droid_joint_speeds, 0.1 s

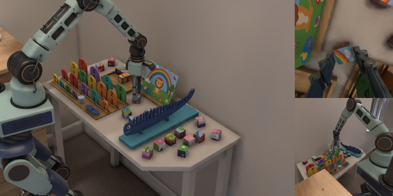R joints -10 46 -2 95 3 39 48, 551 77 52, -1 0 -100, -67 -75 1, 44. Torso joints 336. Base. Camera -292 -1671 1312, 38 74 -55, 89 -45 1

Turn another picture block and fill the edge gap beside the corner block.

[0.00, 0.00, 0.00, 0.00, 0.00, 0.00, 0.00, 0.82, 0.000, 0.000, 0.000, 0.00]
